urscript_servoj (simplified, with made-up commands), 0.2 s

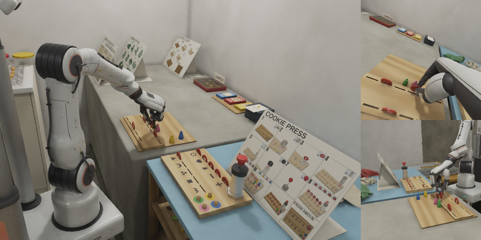R joints -35 -5 123 -57 44 81, 542 234 897, 12 18 -98, 92 -39 5, 0, tips 21 56 176, 23 76 178, 9 62 99, -14 58 88, -30 57 80. Torso joints 356. Base. Camera -196 -792 1520, 60 67 -44, 76 -65 6
servoj([-0.6026, -0.0881, 2.1545, -1.0028, 0.7750, 1.4117])
rq_move(255)
set_thumb([0.021, 0.056, 0.176])
set_index([0.023, 0.076, 0.178])
set_middle([0.009, 0.062, 0.099])
set_ring([-0.014, 0.058, 0.088])
set_little([-0.030, 0.057, 0.080])
set_torso([0.356])
set_base([0.000, 0.000, 0.0000])

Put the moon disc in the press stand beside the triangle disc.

servoj([-0.6010, -0.0902, 2.1477, -0.9934, 0.7814, 1.3949])
set_thumb([0.022, 0.065, 0.173])
set_index([0.024, 0.067, 0.174])
set_middle([0.009, 0.062, 0.095])
set_ring([-0.014, 0.059, 0.084])
set_little([-0.029, 0.058, 0.077])
set_base([0.000, 0.000, -0.0001])
